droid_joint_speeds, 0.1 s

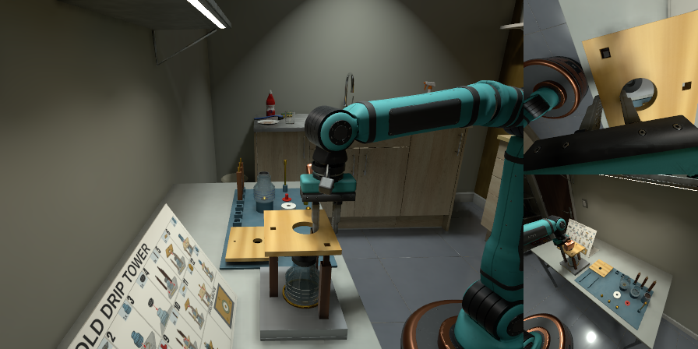R joints -27 -1 96 0 85 105, 585 267 210, 0 0 -100, 98 21 0, 31. Camera 586 912 562, 20 -92 -33, -98 -21 -2

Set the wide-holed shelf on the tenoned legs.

[0.00, 0.00, 0.04, 0.00, -0.04, 0.00, 0.90]
